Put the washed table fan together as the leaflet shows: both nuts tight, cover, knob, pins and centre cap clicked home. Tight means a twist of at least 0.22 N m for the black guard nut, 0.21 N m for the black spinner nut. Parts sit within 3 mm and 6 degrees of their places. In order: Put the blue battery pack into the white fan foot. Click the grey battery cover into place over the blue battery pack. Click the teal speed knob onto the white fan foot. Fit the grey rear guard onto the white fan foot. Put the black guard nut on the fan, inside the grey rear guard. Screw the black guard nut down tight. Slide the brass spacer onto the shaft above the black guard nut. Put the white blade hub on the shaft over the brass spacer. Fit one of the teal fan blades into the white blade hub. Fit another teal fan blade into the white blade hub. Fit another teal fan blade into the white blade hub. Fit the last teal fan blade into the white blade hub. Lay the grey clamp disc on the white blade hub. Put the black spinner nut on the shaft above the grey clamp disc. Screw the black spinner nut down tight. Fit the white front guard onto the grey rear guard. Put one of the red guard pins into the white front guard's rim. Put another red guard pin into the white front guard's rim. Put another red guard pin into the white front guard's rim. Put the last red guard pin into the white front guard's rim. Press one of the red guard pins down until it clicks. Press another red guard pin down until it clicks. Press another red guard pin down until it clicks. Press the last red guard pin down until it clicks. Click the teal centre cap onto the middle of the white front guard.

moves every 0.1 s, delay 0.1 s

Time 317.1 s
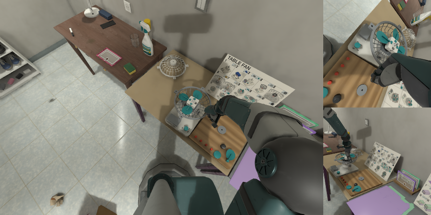C565 R574672310543586472454548575000t515540624i521550626m504550625e549549247 E590565

R519509477509534505500t502511496i499495497m500498499
R518509476509533505500t501503499i500501500m500501501
R518509476509533506500t501502499i501501500
R517509476509534506500
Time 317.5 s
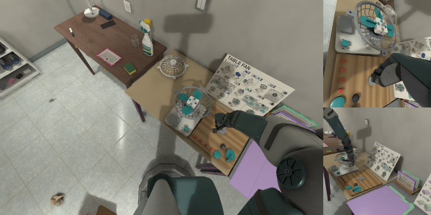C565 R581677299517593467500534594000t514541624i521550625m504549625e554547243 E590565

R516510475510534506500
R515510473510533506500
R515510473510533507500
R514510473511533507500
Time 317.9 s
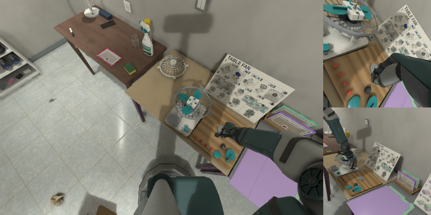C565 R587681289494597478544522587000t514541624i522550625m504549625e559546239 E590565

R513510472512533507500i499498499
R512510471512532507500t501503499
R511510471513532507500
R510511471513532507500
